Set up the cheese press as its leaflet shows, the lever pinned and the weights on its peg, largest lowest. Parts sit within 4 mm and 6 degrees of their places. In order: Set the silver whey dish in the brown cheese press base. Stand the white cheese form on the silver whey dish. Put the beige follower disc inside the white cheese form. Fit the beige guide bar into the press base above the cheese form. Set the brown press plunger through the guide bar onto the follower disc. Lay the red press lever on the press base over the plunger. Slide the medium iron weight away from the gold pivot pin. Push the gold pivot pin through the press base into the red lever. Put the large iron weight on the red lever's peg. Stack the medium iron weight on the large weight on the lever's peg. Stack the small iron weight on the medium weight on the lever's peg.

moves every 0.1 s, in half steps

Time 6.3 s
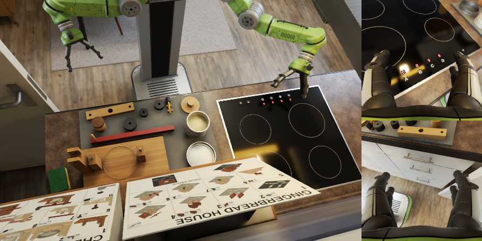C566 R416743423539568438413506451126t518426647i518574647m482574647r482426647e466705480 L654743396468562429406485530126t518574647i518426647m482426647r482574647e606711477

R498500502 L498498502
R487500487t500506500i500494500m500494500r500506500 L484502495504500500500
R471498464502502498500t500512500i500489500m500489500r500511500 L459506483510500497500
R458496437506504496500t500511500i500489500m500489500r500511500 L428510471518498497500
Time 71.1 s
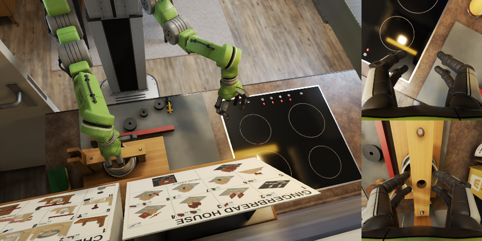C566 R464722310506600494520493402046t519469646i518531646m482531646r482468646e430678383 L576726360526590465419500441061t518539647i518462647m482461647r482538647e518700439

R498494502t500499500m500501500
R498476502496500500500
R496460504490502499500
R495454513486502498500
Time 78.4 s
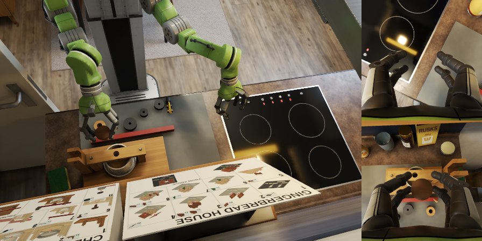C566 R457697318510579440402499482038t519473646i518527647m482530647r482470647e420695412 L576726359526590465419500441061t518539647i518462647m482461647r482538647e518700439

R551494438498504498500m500488497r500512497
R535512452r500513497
R519526468m500487497
R508528481r500514497
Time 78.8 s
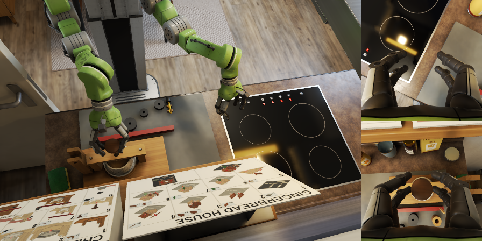C566 R464700308510579440401500484038t519473646i518527647m482530647r482470647e426691403 L576726359526590465419500441061t518539647i518462647m482461647r482538647e518700439

R501520494
Rm500486497
Rr500515496
Rr500516496
Rm500485496
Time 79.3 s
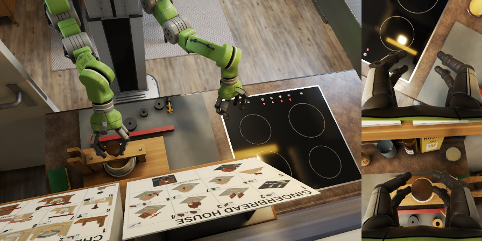C566 R464701308510579439401500483038t519473646i518527647m482530647r482470647e426692403 L576726360526590465419500441061t518539647i518462647m482461647r482538647e518700439

R498502500r500516496
R498504500m500484496r500517496
R498508500500502502500
R496508502
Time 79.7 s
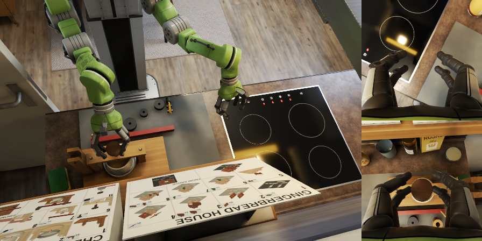C566 R464702307509579439401499484038t519473646i518527647m482530647r482470647e426693403 L576726359526590465419500441061t518539647i518462647m482461647r482538647e518700439

R498510502500500500500m500483496r500518495
R498510502
R498510502r500519495
R496508502m500482495
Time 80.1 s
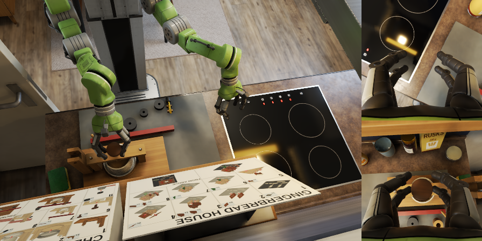C566 R464705307509579440401499484038t519473646i518527647m482530647r482470647e426694404 L576726360526590465419500441061t518539647i518462647m482461647r482538647e518700439

R496510502
R496510502m500481495r500520495
R498510502
R498508502r500521495
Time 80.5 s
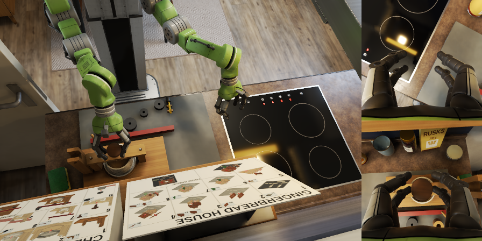C566 R464707307509579440401499484038t519473646i518527647m482530647r482470647e425695405 L576726359526590465419500441061t518539647i518462647m482461647r482538647e518700439

R498510502m500480495
R498510502r500521494
R498508502
R498508502m500479495r500522494
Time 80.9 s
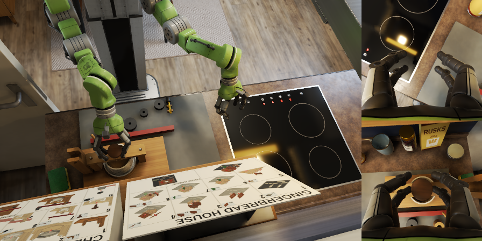C566 R464709307509579440401499484038t519473646i518527647m482530647r482470647e425696405 L576726359526590465419500441061t518539647i518462647m482461647r482538647e518700439

R498508502
R498508502m500479494r500522493
R498506502m500478494r500523493
hold
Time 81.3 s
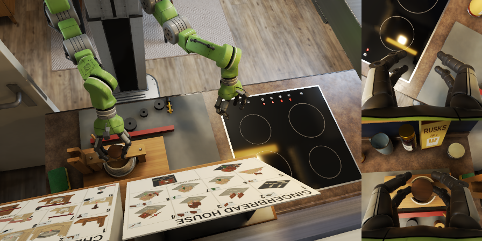C566 R464711307509579439401499484038t519473646i518527647m482530647r482471647e425697405 L576726360526590465419500441061t518539647i518462647m482461647r482538647e518700439

hold
Rt500494501i500506500m500483495r500517495
Rt500490501i500510500m500488496r500512496
Rt500492500m500489496r500511496
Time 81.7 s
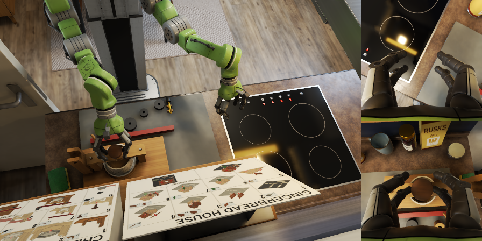C566 R464711308509579439401499484052t519466647i518534647m482530646r482471646e425697405 L576726360526590465419500441061t518539647i518462647m482461647r482538647e518700439

Ri500505500m500490496r500510496
Rm500491497r500508497
Rm500492498r500507498
Rm500493499r500506499
Rm500495499r500505499
Rm500496499r500504499
Rm500497500r500502500
Rm500498500r500501500
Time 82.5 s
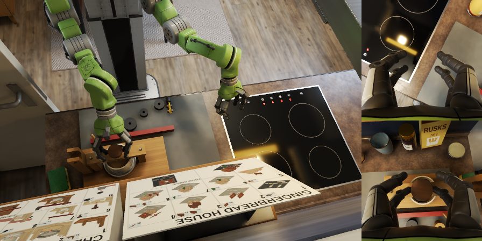C566 R464711308509579440401499484057t519463647i518536647m482531645r482469645e425697406 L576726360526590465419500441061t518539647i518462647m482461647r482538647e518700439

Rm500499500r500500501
Rm500500501r500499501
Rm500501501r500498501
Rm500502501r500498500
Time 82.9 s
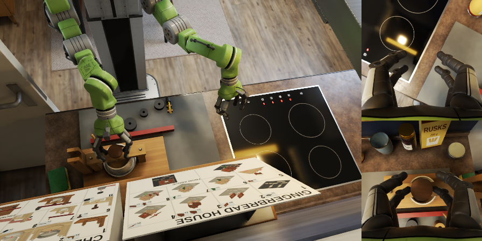C566 R464711308509579440401499484057t519463647i518536647m482532646r482468646e425697406 L576726359526590465419500441061t518539647i518462647m482461647r482538647e518700439

Rm500504500r500496500
Rm500504500
Rm500504500
Rr500498500
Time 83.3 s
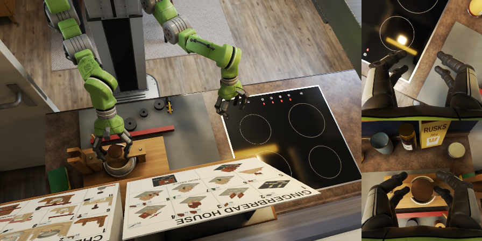C566 R464711308509579440401499484057t519463647i518536647m482536646r482464646e425697406 L576726360526590465419500441061t518539647i518462647m482461647r482538647e518700439

hold
R497488506
R495470511
R496452517t500506500i500494500m500494500r500506500
R494444521500496502500t500511500i500489500m500489500r500511500e506480495
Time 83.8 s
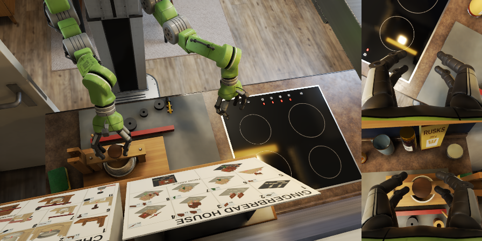C566 R464706309509579439401499484055t519465647i518536647m482536646r482464646e425695406 L576726359526590465419500441061t518539647i518462647m482461647r482538647e518700439

R495452525502492504500t500512500i500488500m500488500r500512500e504484496
R493470525503486508500t500507500i500493500m500492500r500508500
R493484525505478511500t500507498i500490497m500490498r500510498
R491494527508472515500t500502500i500498500m500499500r500501500
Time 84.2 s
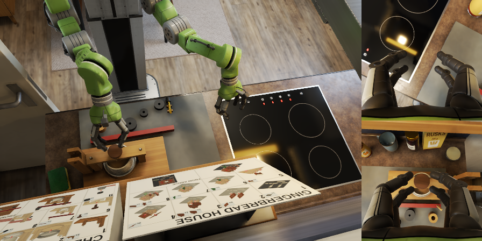C566 R463699314511581442404495474031t519476646i518524646m482524646r482476646e425693406 L576726360526590465419500441061t518539647i518462647m482461647r482538647e518700439

R491496529508470517500t500502500i500497500m500497500r500502500
R491498531508468519500t500509498i500487497m500487497r500512497
R491498531508466519500t500501501i500499501m500499501r500501501
R491500531510466519500t500504499i500494499m500495499r500505499
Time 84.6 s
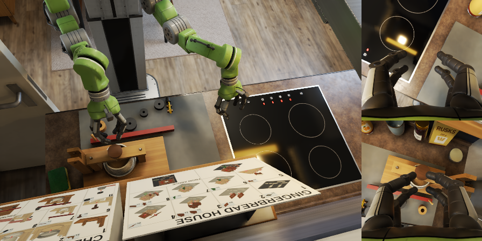C566 R462699320513585449414484452016t519483645i518515645m482515645r482484645e424691407 L576726359526590465419500441061t518539647i518462647m482461647r482538647e518700439

R493498531510466519500t500495502i500506502m500506502r500495502
R494498533510466517500t500497501
R492498533508466517500i500505501
R491498531508468519500t500499500
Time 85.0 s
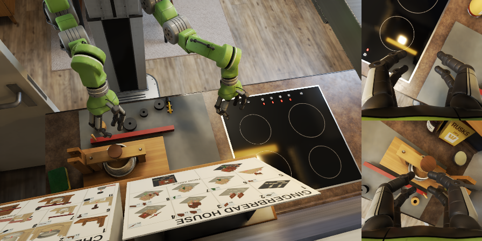C566 R461699327513590458430478432025t519479647i518520647m482520647r482480646e423689408 L576726359526590465419500441061t518539647i518462647m482461647r482538647e518700439

R491498531510468519500r500499500
R494498533510466519500
R492500533508466519500
R493500531508466517500
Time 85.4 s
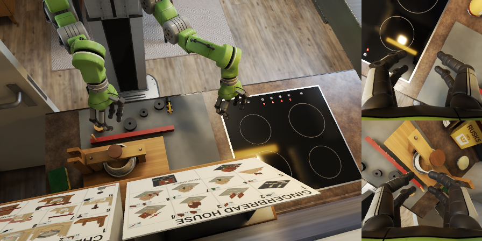C566 R460699333509594466452474416026t519479647i518521647m482521647r482479647e423685410 L576726359526590465419500441061t518539647i518462647m482461647r482538647e518700439

R493508529510468517500
R495524525510468517500e502504502 Le502498498
R496546519510468513500e502524500 Le500496498
R497564512509470511500
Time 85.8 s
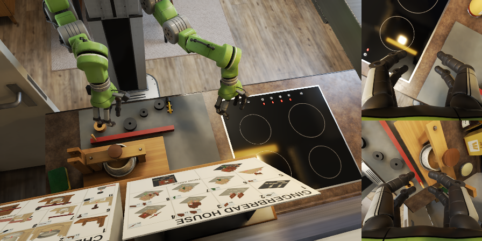C566 R459704338506596474476476406026t519479647i518521647m482521647r482479647e423686411 L576726360526590465419500441061t518539647i518462647m482461647r482538647e518700439

R499578506509472509500e500520500 Le504506496
R500588504509472507500
R500594502507472507500
R500594502507474505500
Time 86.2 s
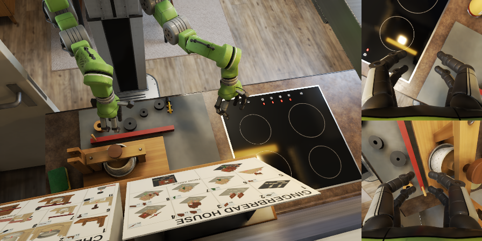C566 R459722339504598481497481402026t519479647i518521647m482521647r482479647e422694412 L576726359526590465419500441061t518539647i518462647m482461647r482538647e518700439

R500592500507474505500
R500588500507474505500
R500574502505478506500
R500552502504486504500
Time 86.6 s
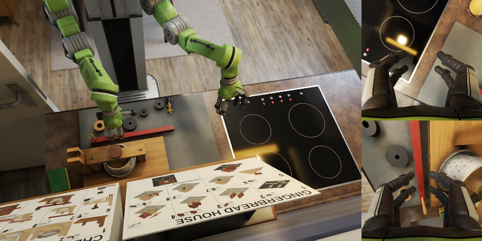C566 R460740339503599487515486402026t519479647i518521647m482521647r482479647e422702412 L576726359526590465419500441061t518539647i518462647m482461647r482538647e518700439

R500530502502492502500
R498512502500496500500
hold
hold
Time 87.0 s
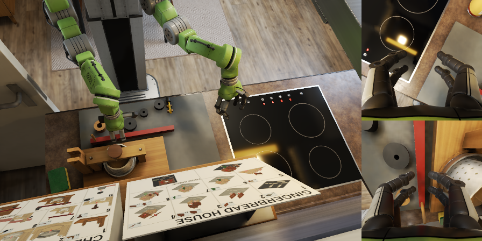C566 R460745339502599488519488403026t519479647i518521647m482521647r482479647e422704412 L576726360526590465419500441061t518539647i518462647m482461647r482538647e518700439

hold
hold
R498512500
R498528500
R498534500
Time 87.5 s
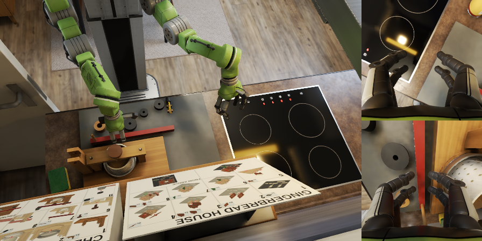C566 R460747339502599488519488403026t519479647i518521647m482521647r482479647e422705412 L576726360526590465419500441061t518539647i518462647m482461647r482538647e518700439

R498530500
R498526500
R498522502
R498512502
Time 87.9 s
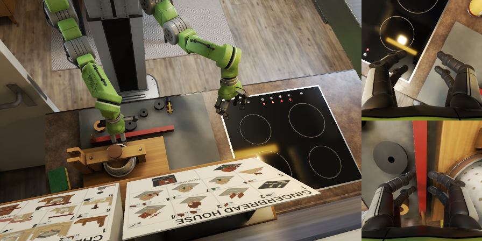C566 R460753339502599488519487403026t519479647i518521646m482521647r482479647e421707412 L576726360526590465419500441061t518539647i518462647m482461647r482538647e518700439

hold
Rm500501500
Rt500503500i500498500m500498500r500503500
Rt500505500i500496500m500495500r500505500
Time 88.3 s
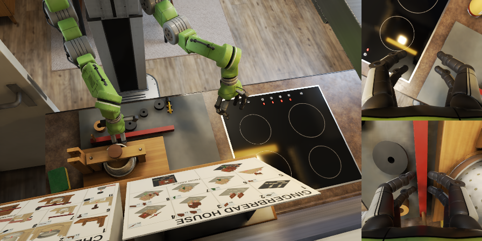C566 R460753339502599487519487403024t519479647i518520646m482520646r482479646e421708412 L576726360526590465419500441061t518539647i518462647m482461647r482538647e518700439

Rt500505500i500496500
Rt500505500i500496500m500495500r500505500
R498500502t500501500i500499500m500501500r500505500
Rt500509496i500488495m500487495r500512495
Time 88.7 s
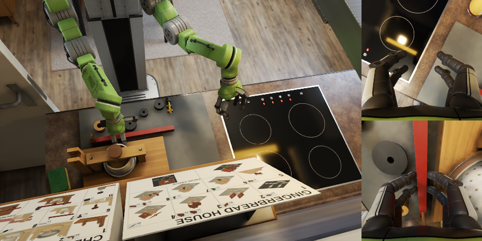C566 R460754339502599488519487403017t519483647i518517647m482518647r482484647e421708412 L576726360526590465419500441061t518539647i518462647m482461647r482538647e518700439

Rt500517492i500476489m500475488r500523489
Rt500520490i500471485m500470484r500528485
Rt500519491i500472486m500472485r500526486
Ri500473487m500473487r500526487
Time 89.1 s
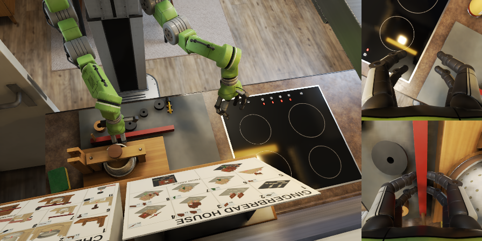C566 R460754339502599488519487403014t519485646i518515645m482515646r482485646e421708412 L576726359526590465419500441061t518539647i518462647m482461647r482538647e518700439

Rm500473487
Rm500472486r500526486
hold
R498494502
R496478504492500497500
R497460508481500496500
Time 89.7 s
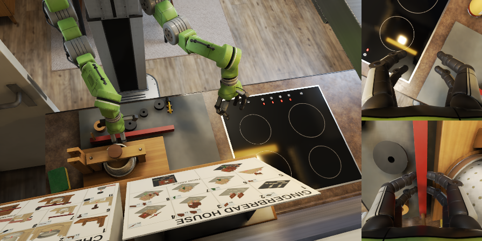C566 R460751339504599484519484403014t519485646i518515646m482515646r482485646e421708413 L576726359526590465419500441061t518539647i518462647m482461647r482538647e518700439

R495442513473500495500
R494432515471498495500
R490420517467496496500
R486410520465492496500
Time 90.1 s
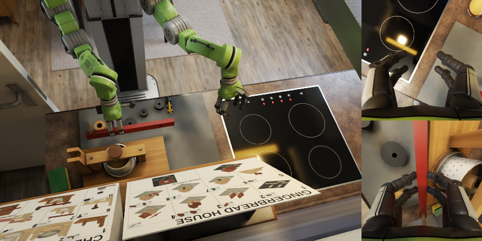C566 R459736341507592463520462410014t519485646i518515646m482515646r482485646e417710423 L576726360526590465419500441061t518539647i518462647m482461647r482538647e518700439

R482400522462490498500
R482394522460488500500
R482392520460484502500
R482396518462480506500
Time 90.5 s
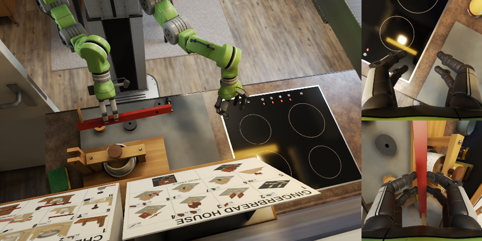C566 R456714345512578439529439427014t519485646i518515646m482515646r482485646e413712432 L576726360526590465419500441061t518539647i518462647m482461647r482538647e518700439

R487410510472470517500
R494428501481462528500
R501442492488454538500
R503452488493452543500
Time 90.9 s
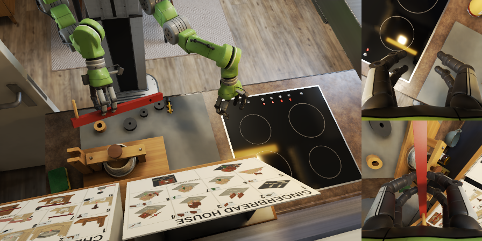C566 R455700344514573433561440448014t519485646i518515646m482515646r482485646e414710431 L576726359526590465419500441061t518539647i518462647m482461647r482538647e518700439

R505454487495450545500
R505456489495450545500
R505458491495450543500
R505464491495450543500
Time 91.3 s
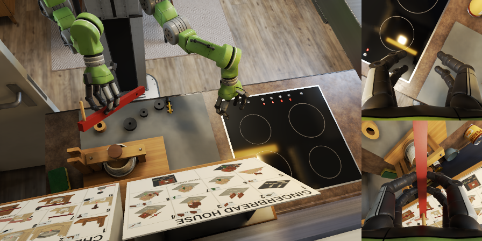C566 R456692341514575436590464477014t519485646i518515646m482515646r482485646e418704424 L576726359526590465419500441061t518539647i518462647m482461647r482538647e518700439

R509474491495450543500
R513484490495448543500
R517490492495448543500
R517492492495448543500
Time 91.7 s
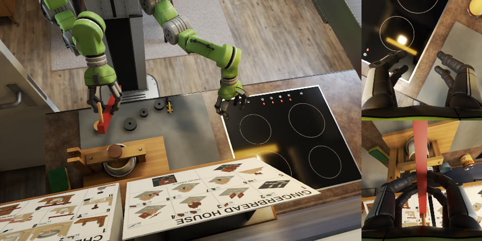C566 R460689339513577438599494514014t519485646i518515646m482515646r482485646e422700419 L576726359526590465419500441061t518539647i518462647m482461647r482538647e518700439

R517492494495448541500
R517492494497446541500
R519494494497446541500
R519494492497446541500
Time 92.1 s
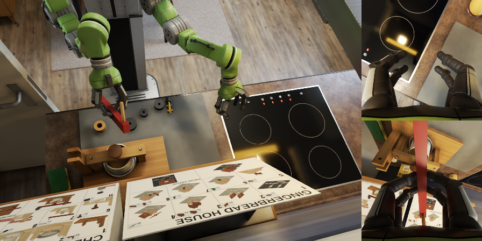C566 R464688337513580441584522549014t519485646i518515646m482515646r482485646e426697414 L576726360526590465419500441061t518539647i518462647m482461647r482538647e518700439

R517498488498446540500
R516500482502446538500
R518504478506444536500m500473487e511466471 Le502502498
R517506474510444535500e509456471 Le502504498
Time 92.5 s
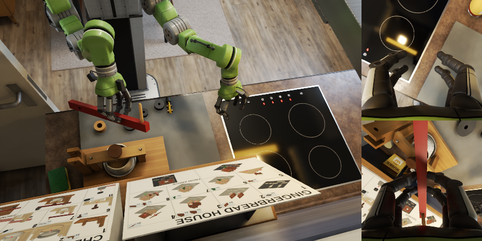C566 R468689333513585449550539578014t519485646i518515646m482515646r482485646e429693409 L576726359526590465419500441061t518539647i518462647m482461647r482538647e518701439

R517508474512444535500
R515508472514444533500
R516508464519444530500
R517506458525448529500
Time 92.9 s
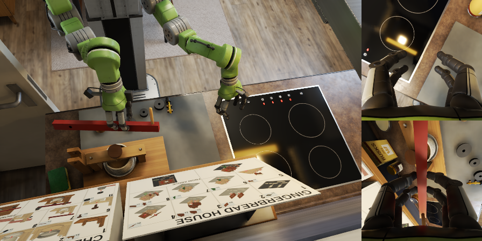C566 R472691326509593465506534594014t519485646i518515646m482515646r482485646e432683401 L576726360526590465419500441061t518539647i518462647m482461647r482538647e518701439

R515506452533460522500
R511504451536472516500
R507502453538480512500
R505504459535486510500
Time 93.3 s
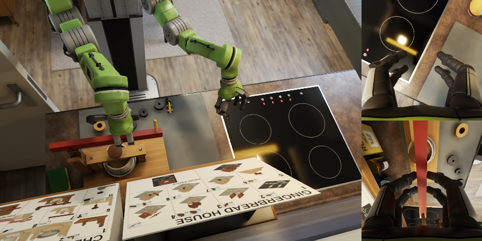C566 R475693316502600493483507598014t519485646i518515646m482515646r482485646e437663385 L576726359526590465419500441061t518539647i518462647m482461647r482538647e518701439

R503506470531492507500
R502508480525498503500
R499506490514500502500
hold
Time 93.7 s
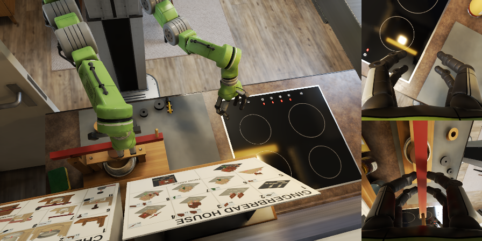C566 R475695313499600510480490598014t519485646i518515646m482515646r482485646e440648374 L576726359526590465419500441061t518539647i518462647m482461647r482538647e518701439

hold
hold
hold
hold
hold
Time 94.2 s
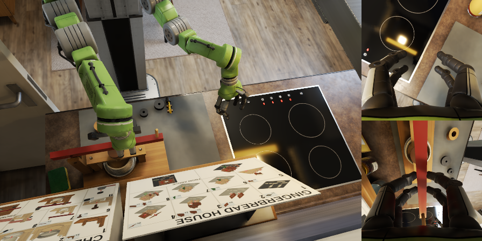C566 R475695312499600509481491598014t519485646i518515646m482515646r482485646e440649374 L576726360526590465419500441061t518539647i518462647m482461647r482538647e518701439

R494500505
hold
R493498507
hold
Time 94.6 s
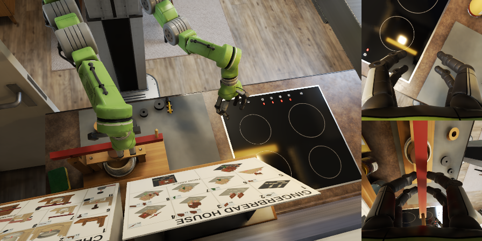C566 R475695313499600509481491598014t519485646i518515646m482515646r482485646e440649374 L576726359526590465419500441061t518539647i518462647m482461647r482538647e518701439

hold
R496498504
R499502506500500504500
R499504508499500506500
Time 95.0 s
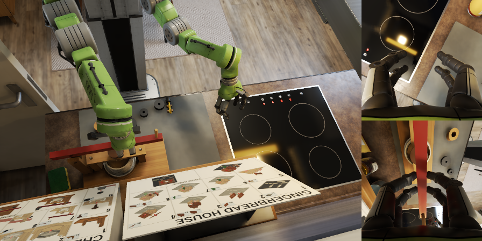C566 R475696313498600509481491598014t519485646i518515646m482515646r482485646e440649374 L576726359526590465419500441061t518539647i518462647m482461647r482538647e518701439

R499506506
R497510506
R496510504
R496510504
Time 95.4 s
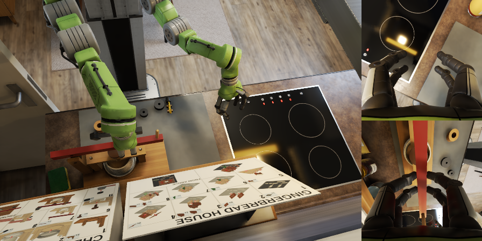C566 R475698313496600508481491598014t519485646i518515646m482515646r482485646e441651375 L576726360526590465419500441061t518539647i518462647m482461647r482538647e518701439

R496510504
R494512505
R494512505
R494512505
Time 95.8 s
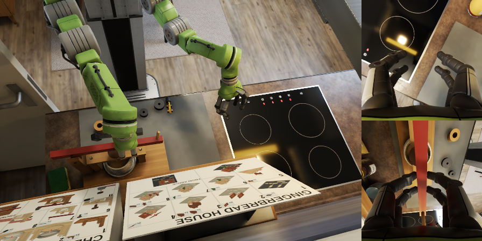C566 R475700313495600508481491598013t519485646i518515645m482515646r482485646e441653375 L576726360526590465419500441061t518539647i518462647m482461647r482538647e518701439

R494512505
R494512503
R494512503
R496512502
